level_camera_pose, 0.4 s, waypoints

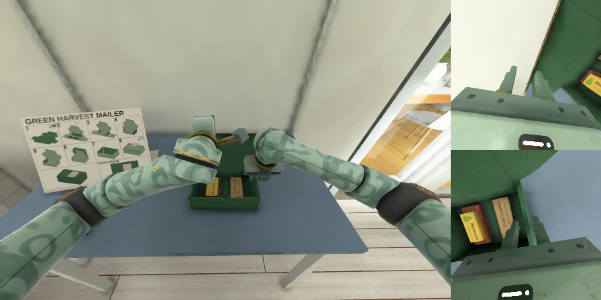R 114 423 363, -1 95 31, 100 1 2, 30. L -44 235 383, 3 29 96, 6 95 -30, 38. Base. Head 0 39. Camera 525, 0 63 78, 100 0 0
R529606341499595531600501502030 L489559346503529596506595470038 B500500500 E500500

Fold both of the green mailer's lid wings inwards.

R536589349478580555595505530045 L471564341515540590552574458045 E501500
